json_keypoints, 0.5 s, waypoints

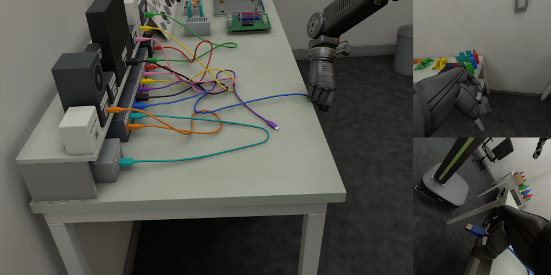R 11 -594 751, 22 -9 -97, 37 93 0, 16, tips 14 19 90, 14 59 91, 6 36 62, -8 34 55, -18 33 50. L 420 304 1042, 4 -50 -87, -100 -9 1, 4, tips 15 -27 91, 15 -51 92, 6 -36 62, -8 -34 56, -18 -33 50. Base. Camera 630 117 1317, -32 -75 -58, -90 43 -6
{"right": {"points": [-15.8, -582.7, 867.6, 4.4, -610.5, 751.3, 17.5, -577.3, 751.1], "thumb": [14.1, 19.5, 90.4], "index": [14.2, 59.4, 91.4], "middle": [5.7, 36.2, 62.2], "ring": [-8.4, 33.9, 55.1], "little": [-18.0, 32.9, 49.9]}, "left": {"points": [415.5, 363.3, 1145.8, 408.2, 302.6, 1041.9, 431.9, 304.6, 1041.8], "thumb": [14.6, -27.4, 90.7], "index": [14.9, -51.3, 91.6], "middle": [5.6, -36.4, 61.8], "ring": [-7.9, -33.9, 55.7], "little": [-17.7, -32.8, 50.2]}, "base": [0.0, 0.0, 0.000]}

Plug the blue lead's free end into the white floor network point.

{"right": {"points": [-14.8, -582.0, 864.4, 2.5, -614.1, 748.6, 17.6, -581.2, 747.4], "thumb": [14.2, 19.4, 90.4], "index": [14.4, 59.8, 91.5], "middle": [5.7, 36.4, 61.6], "ring": [-8.5, 33.9, 56.1], "little": [-17.9, 33.0, 49.8]}, "left": {"points": [415.1, 364.0, 1145.8, 407.8, 303.1, 1041.9, 431.5, 305.2, 1041.8]}, "base": [-0.2, -0.2, 0.000]}
